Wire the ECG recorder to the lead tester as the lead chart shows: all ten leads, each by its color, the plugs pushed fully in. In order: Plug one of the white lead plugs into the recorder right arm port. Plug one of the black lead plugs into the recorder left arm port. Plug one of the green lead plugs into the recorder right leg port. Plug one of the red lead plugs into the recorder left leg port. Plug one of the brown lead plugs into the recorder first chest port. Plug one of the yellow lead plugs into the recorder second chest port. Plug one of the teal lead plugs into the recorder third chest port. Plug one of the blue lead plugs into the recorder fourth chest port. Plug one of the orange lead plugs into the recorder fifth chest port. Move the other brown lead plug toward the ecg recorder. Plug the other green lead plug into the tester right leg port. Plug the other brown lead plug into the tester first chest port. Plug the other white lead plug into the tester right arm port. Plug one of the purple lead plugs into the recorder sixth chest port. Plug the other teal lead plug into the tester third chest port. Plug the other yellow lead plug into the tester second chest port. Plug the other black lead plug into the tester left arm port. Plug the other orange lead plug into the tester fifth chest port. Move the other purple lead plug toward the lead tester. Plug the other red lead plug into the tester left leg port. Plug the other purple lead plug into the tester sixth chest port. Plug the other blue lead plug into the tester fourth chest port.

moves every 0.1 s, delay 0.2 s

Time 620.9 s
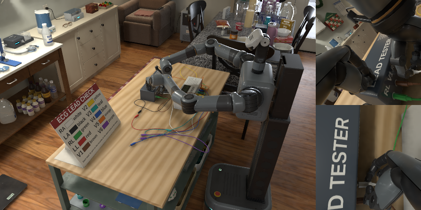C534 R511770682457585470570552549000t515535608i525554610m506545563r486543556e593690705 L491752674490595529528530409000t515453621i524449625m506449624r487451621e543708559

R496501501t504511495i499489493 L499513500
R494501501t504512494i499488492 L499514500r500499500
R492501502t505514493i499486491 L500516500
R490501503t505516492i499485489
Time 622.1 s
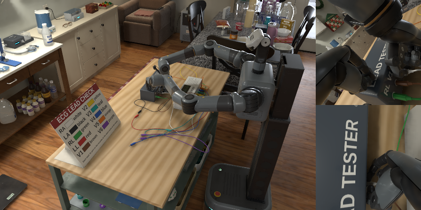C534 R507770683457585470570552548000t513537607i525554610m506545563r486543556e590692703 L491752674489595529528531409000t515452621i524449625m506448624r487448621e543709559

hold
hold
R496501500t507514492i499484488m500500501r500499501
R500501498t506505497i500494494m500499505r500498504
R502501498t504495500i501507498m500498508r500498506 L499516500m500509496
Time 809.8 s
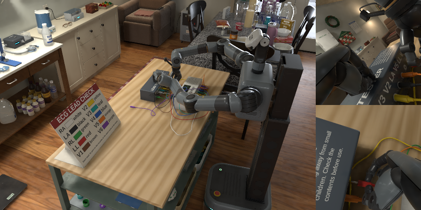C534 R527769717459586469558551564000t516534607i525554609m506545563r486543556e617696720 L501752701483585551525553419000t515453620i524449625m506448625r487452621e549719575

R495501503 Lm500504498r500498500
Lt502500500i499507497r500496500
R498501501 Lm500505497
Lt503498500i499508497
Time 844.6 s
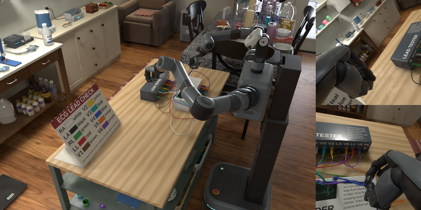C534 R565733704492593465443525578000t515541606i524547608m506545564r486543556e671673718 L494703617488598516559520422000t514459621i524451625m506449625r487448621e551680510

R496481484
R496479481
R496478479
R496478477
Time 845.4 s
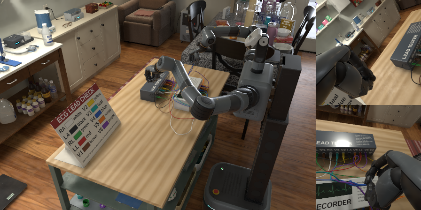C534 R563717690492594465444524579000t515541606i524547608m506545564r486543556e664673720 L494703618488598516559520422000t514459621i524450625m506449625r487448621e551680510

hold
hold
hold
R498491488499499500500
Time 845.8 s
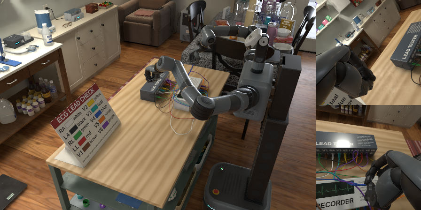C534 R563716689492593465444525579000t515541606i524547608m506545564r486543556e663673720 L494703618488598516559520422000t514459621i524450625m506449625r487448621e551680510

R497483476
R497480473e483493501
R498480476e484493500
R498481478
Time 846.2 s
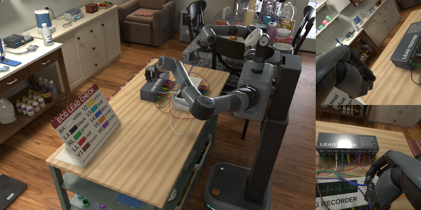C534 R562712684493593464443525578000t515541606i524547608m506545564r486543556e660673721 L494703618488598516559520422000t514459621i524450625m506449625r487448621e551680510

R499483479
R499485482 Lt501499500
R499488485
R500493491
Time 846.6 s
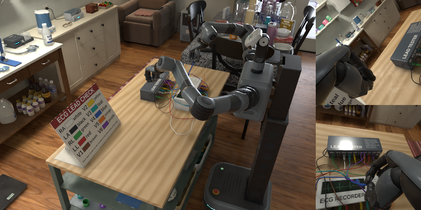C534 R561704674493593465443525578000t515541606i524547608m506545564r486543556e652670721 L494703617488598516559520422000t514459621i524450625m506449625r487448621e551680510

R500497497500500501500 Li500498500
hold
hold
hold
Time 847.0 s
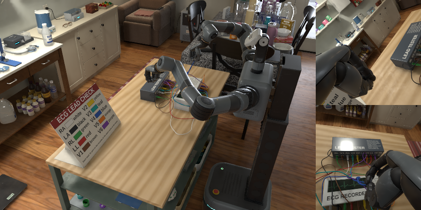C534 R561701670492593465443525578000t515541606i524547608m506545564r486543556e649669720 L494703617488598516559520422000t514459621i524450625m506449625r487448621e551680510

hold
hold
R501498500
R503497499
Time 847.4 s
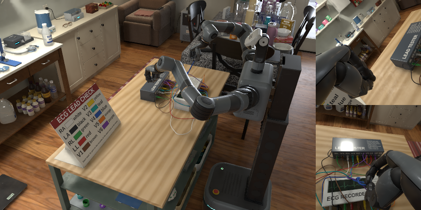C534 R561701670492593465443525578000t515541606i524547608m506545564r486543556e649669720 L494703618488598516559520422000t514459621i524451624m506449625r487448621e551680510

R504495498
R504495498 Li500497500
R504495498
R504495499
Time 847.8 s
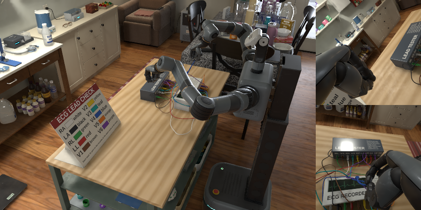C534 R562700670492593465443525578000t515541606i524547608m506545564r486543556e649669720 L494703618488598516559520422000t514459621i524451624m506449625r487448621e551680510

R505495499 Lt501500500
R500500500
Ri499485488 Li500497501
Lt500499500
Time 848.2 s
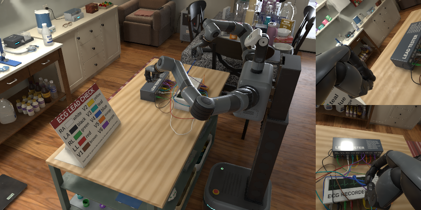C534 R563699669492593465443525578000t515541607i524547608m506545564r486543556e650669720 L494703618488598516559520422000t514459621i524451624m506449625r487448621e551680510

hold
R501499500 Li500498500
hold
Li500499500
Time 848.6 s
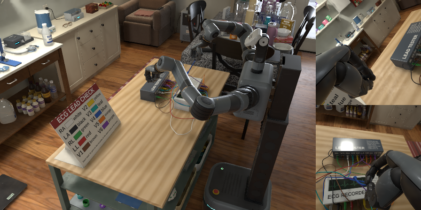C534 R563699669492593465443525578000t515541606i524547608m506545564r486543556e650669720 L494703618488598516559520422000t514459621i524449625m506449625r487448621e551680510

hold
R500498498
R499498496
R499498495
R499497495
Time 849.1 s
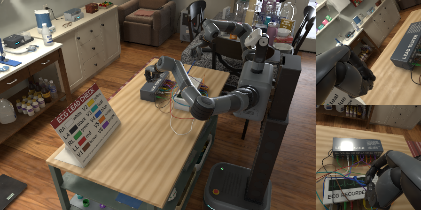C534 R563699669492593465443525578000t515541606i524547608m506545564r486543556e649669720 L494703618488598516559520422000t514459621i524450625m506449625r487448621e551680510

R499497495
R498497495
R498498495
R499498494 Li500498500
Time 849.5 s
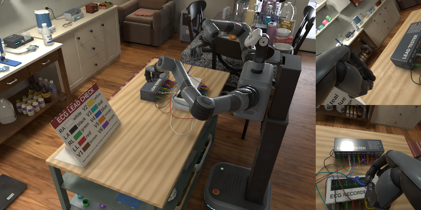C534 R562698667492593465443525578000t515541606i524547608m506545564r486543556e647668720 L494703618488598516559520422000t514459621i524450625m506449625r487448621e551680510

R499498494
R499498495
R499498495
R499497495
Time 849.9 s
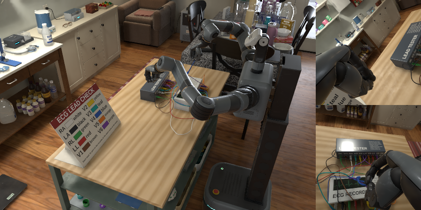C534 R561698664492593465443525578000t515541606i524547608m506545564r486543556e644668720 L494703618488598516559520422000t514459621i524451625m506449625r487448621e551680510

R498498495
R498498494
R499498494
R499498495
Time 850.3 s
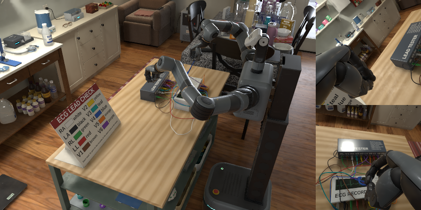C534 R560697662492593465443525578000t515541606i524547608m506545564r486543556e641667719 L494703618488598516559520422000t514459621i524451624m506449625r487448621e551680510

R499498495
R499498495
R499498495
R498498494
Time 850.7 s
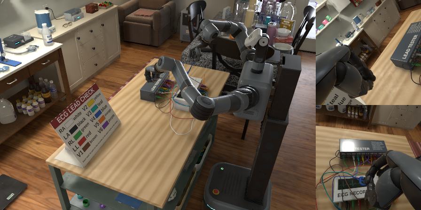C534 R559697660492593465443525578000t515542606i524547608m506545564r486543556e639667719 L494703618488598516559520422000t514459621i524451624m506449625r487448621e551680510

R498498494
R499498494
R499498495
R499498495
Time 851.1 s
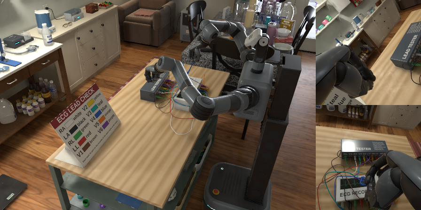C534 R559696658492593465443525578000t515542606i524547608m506545564r486543556e636666718 L494703618488598516559520422000t514459621i524451624m506449625r487448621e551680510

R499498494
R499498494
R499498494
R499498495
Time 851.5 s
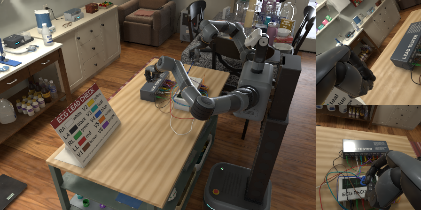C534 R558696656492593465443525578000t515542606i524547608m506545564r486543556e633666717 L494703618488598516559520422000t514459621i524451624m506449625r487448621e551680510

R499498495
R499498494
R499498494
R499498494
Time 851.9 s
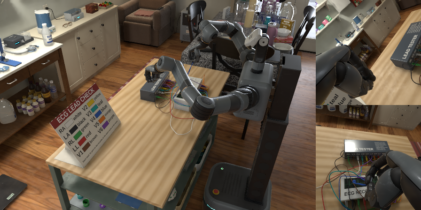C534 R557695653492593465443525578000t515542606i524547608m506545564r486543556e631665717 L494703618488598516559520422000t514459621i524451625m506449625r487448621e551680510

R499498494
R499498495
R499498495
R499498494
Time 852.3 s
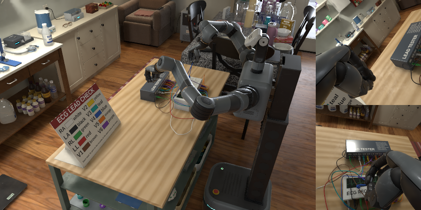C534 R556695651492593465443525578000t515542606i524547608m506545564r486543556e629665716 L494703618488598516559520422000t514459621i524451625m506449625r487448621e551680510

R499499494
R499499494
R499498495
R499498495
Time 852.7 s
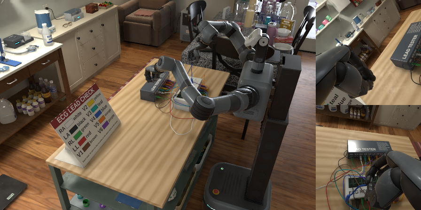C534 R556694648492593465443525578000t515542606i524547608m506545564r486543556e626664714 L494703618488598516559520422000t514459621i524451625m506449625r487448621e551680510

R499498494
R499498494
R499498494
R500498494
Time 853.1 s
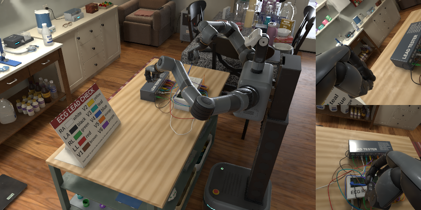C534 R555694646492593465443525578000t515542606i524547608m506545564r486543556e624664713 L494703618488598516559520422000t514459621i524451625m506449625r487448621e551680510

R500498494
hold
R500499499
Lt501499500
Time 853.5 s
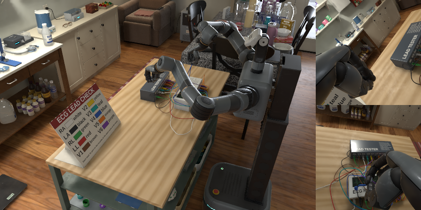C534 R555694643492593465443525578000t515542606i524547608m506545564r486543556e622663712 L494703618488598516559520422000t514459621i524451625m506449625r487448621e551680510

hold
hold
hold
hold
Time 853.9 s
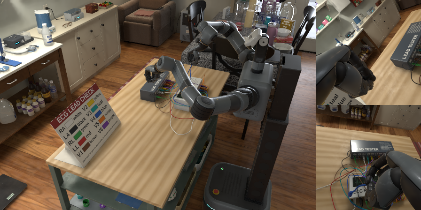C534 R554694643492593465443525578000t515542606i524547608m506545564r486543556e621663712 L494703618488598516559520422000t514460621i524451625m506449625r487448621e551680510

hold
hold
hold
hold
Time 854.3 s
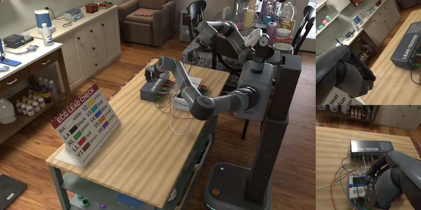C534 R554694643492593465443525578000t515542606i524547608m506545564r486543556e621663712 L494703618488598516559520422000t514460621i524451625m506449625r487448621e551680510

hold
hold
hold
hold
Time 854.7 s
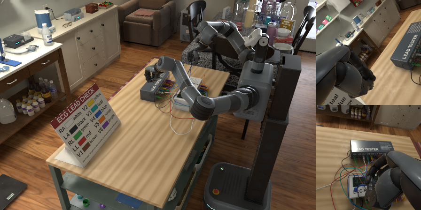C534 R554694643492593465443525578000t515542606i524547608m506545564r486543556e621663712 L494703618488598516559520422000t514460621i524451625m506449625r487448621e551680510

hold
hold
hold
Li500498500
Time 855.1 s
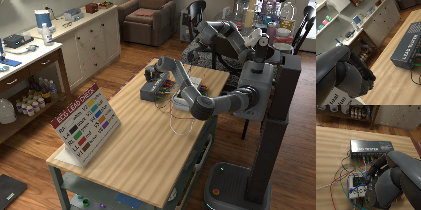C534 R554694643492593465443525578000t515542606i524547608m506545564r486543556e621663712 L494703618488598516559520422000t514460621i524450625m506449625r487448621e551680510

hold
hold
hold
hold
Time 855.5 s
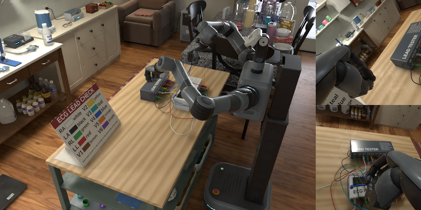C534 R554694643492593465443525578000t515542606i524547608m506545564r486543556e621663712 L494703618488598516559520422000t514460621i524451624m506449625r487448621e551680510

hold
hold
hold
hold
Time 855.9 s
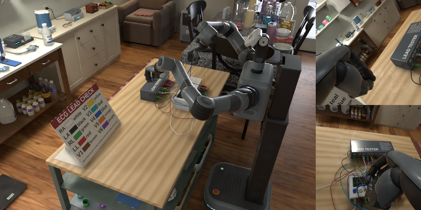C534 R554694643492593465443525578000t515542606i524547608m506545564r486543556e621663712 L494703618488598516559520422000t514460621i524451624m506449625r487448621e551680510

hold
hold
hold
hold
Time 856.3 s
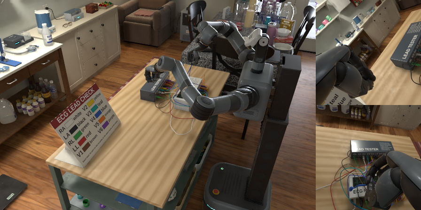C534 R554694643492593465443525578000t515542606i524547608m506545564r486543556e621663712 L494703618488598516559520422000t514460621i524451624m506449625r487448621e551680510

Lt500499500
hold
hold
hold
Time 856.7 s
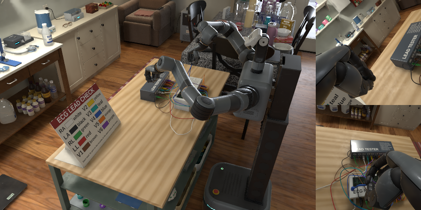C534 R554694643492593465443525578000t515542606i524547608m506545564r486543556e621663712 L494703618488598516559520422000t514460621i524451624m506449625r487448621e551680510

hold
hold
hold
hold
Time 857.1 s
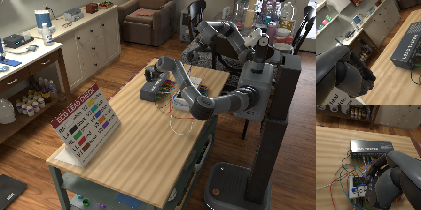C534 R554694643492593465443525578000t515542606i524547608m506545564r486543556e621663712 L494703618488598516559520422000t514460622i524451624m506449625r487448621e551680510

hold
hold
hold
hold
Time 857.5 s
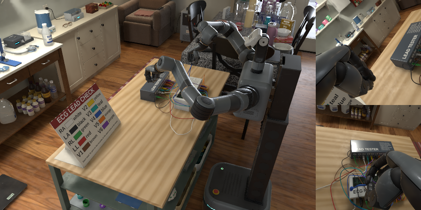C534 R554694643492593465443525578000t515542606i524547608m506545564r486543556e621663712 L494703618488598516559520422000t514460622i524451624m506449625r487448621e551680510

hold
hold
hold
hold
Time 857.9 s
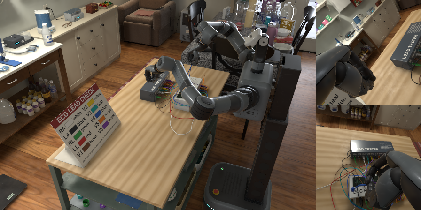C534 R554694643492593465443525578000t515542606i524547608m506545564r486543556e621663712 L494703618488598516559520422000t514460622i524451624m506449625r487448621e551680510

hold
hold
hold
hold
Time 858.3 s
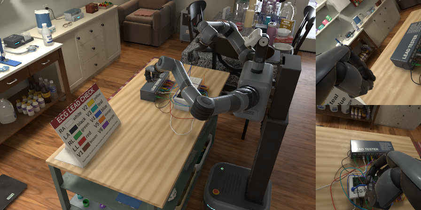C534 R554694643492593465443525578000t515542606i524547608m506545564r486543556e621663712 L494703618488598516559520422000t514460622i524451624m506449625r487448621e551680510

hold
hold
hold
hold
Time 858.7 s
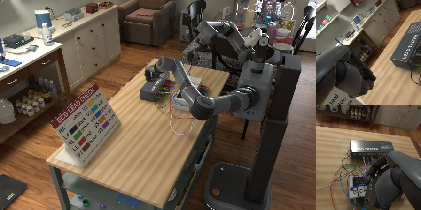C534 R554694643492593465443525578000t515542606i524547608m506545564r486543556e621663712 L494703618488598516559520422000t514460622i524451624m506449625r487448621e551680510

hold
hold
hold
hold
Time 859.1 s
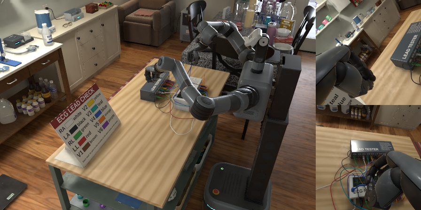C534 R554694643492593465443525578000t515542606i524547608m506545564r486543556e621663712 L494703618488598516559520422000t514460622i524451624m506449625r487448621e551680510

hold
hold
hold
hold
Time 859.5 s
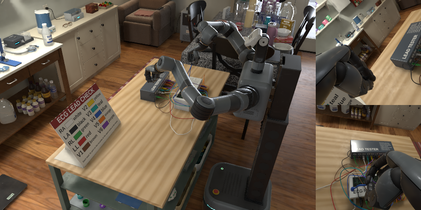C534 R554694643492593465443525578000t515542606i524547608m506545564r486543556e621663712 L494703618488598516559520422000t514460622i524451624m506449625r487448621e551680510

R502502506 Lt501502500i501494501m500498500r500497500
R503505513 Lt500516502i502481503m500486502r499488501
R504508519 Lt498531501i503466502m500467502r497471501
R505511523e523506511 L503501501500501500500t501532501i503467501m500467500r497469500
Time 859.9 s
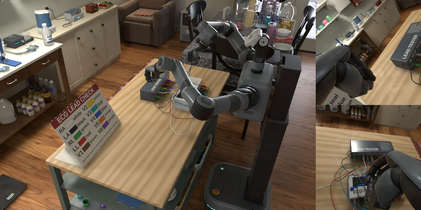C534 R555694644492593465443525578000t515542606i524547608m506545564r486543556e622663713 L494703617488598516559520422000t514460622i524450625m506448625r487448621e551680510

R505514526e526507511 L513508501503505502500m500479498
R505517528e527509510 L524516501506510504500i501489498
R505518528e528509509 L533523502509515505500t501503500i500496498m500498499r500497499
R504518529 L537526505512519505500t501500500
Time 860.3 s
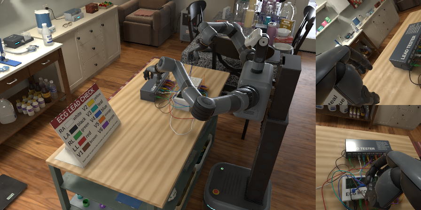C534 R556699654492593465443525578000t515542606i524547608m506545564r486543556e632666717 L496705618487597518556522420060t515492623i527416627m506415626r484416622e552680508

R504519529 L536527508513521505500
R503520529 L532525511513521504500
R502521529 L526521511512518502500
R502522529 L521517510510515501500
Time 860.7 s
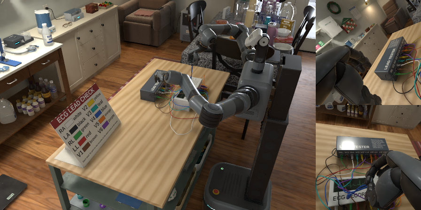C534 R558707666492593465443525578000t515542606i524547608m506545564r486543556e644670721 L511715621487592537531539413066t516495623i527413625m506413625r484413621e559683499

R502521527 L517514510509512501500
R502521526 L516514511508512501500
R501519524 L517515513509514500500
R501518521 L518518515510515499500
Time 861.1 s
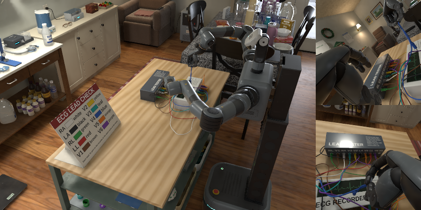C534 R559715677492593464443525578000t515542606i524547608m506545564r486543556e654673721 L520722625493585552511552415065t516494623i527412625m506413625r484413621e559688498

R500516518 L521523519512517499500
R500513515 L522527522513519498500e494567523
R500508509 L519528522512517498500e496559528
L514525519509513498500
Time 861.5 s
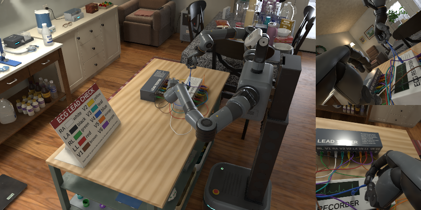C534 R559724687492593464443525578000t515542606i524547608m506545564r486543556e660674721 L528729632505577563494564423065t516494623i527412625m506413625r484413621e556709503

R501499500501500500500 L508514511504507499500
R501499499 L503504503501502500500
R501499499500500500500
hold
